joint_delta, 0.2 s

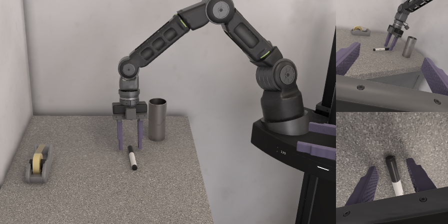R joints 21 27 -22 92 6 51 85, 465 -487 26, 10 14 -98, -78 62 1, 52. L joints -75 -56 -89 142 16 40 75, 363 69 228, 21 -98 -7, -98 -21 4, 110. Torso joints 554. Camera 1463 514 802, -69 -59 -42, -66 75 4

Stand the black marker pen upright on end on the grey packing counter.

R504510502503505486496500
